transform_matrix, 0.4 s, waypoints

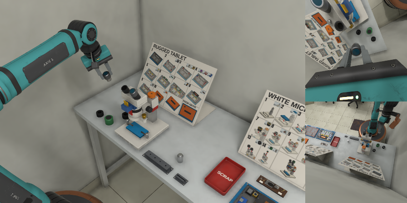R 483 139 320, 32 5 -95, -92 26 -30, 29. Base. Camera 28 -745 934, 49 61 -62, 77 -64 -3
matrix: -0.235 -0.918 0.320 0.483 -0.963 0.264 0.049 0.139 -0.129 -0.297 -0.946 0.320; gripper: 0.029
base: 0.000 0.000 0.000

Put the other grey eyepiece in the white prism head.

matrix: 0.076 -0.905 0.419 0.487 -0.997 -0.064 0.041 0.085 -0.010 -0.421 -0.907 0.339; gripper: 0.023
